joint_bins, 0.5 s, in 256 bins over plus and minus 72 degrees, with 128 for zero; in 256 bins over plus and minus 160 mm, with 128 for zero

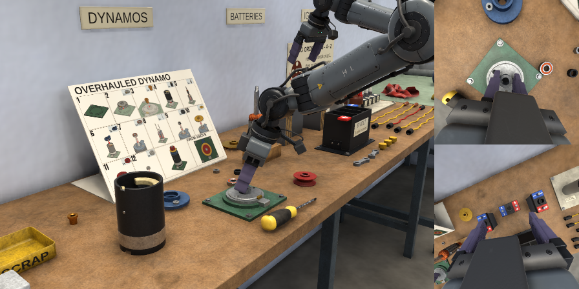R joints -5 -2 15 116 -19 -85 14, 467 -321 282, 42 -7 -91, -17 -99 0, 94. L joints -30 3 -16 98 32 -48 19, 264 239 48, 30 19 -93, 53 -85 0, 29. Torso joints 672. Base. Camera -309 937 427, 65 -70 -30, -73 -68 -1

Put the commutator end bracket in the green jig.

128 128 128 128 128 128 128 255 128 128 128 128 128 128 128 120 128 128 128 128
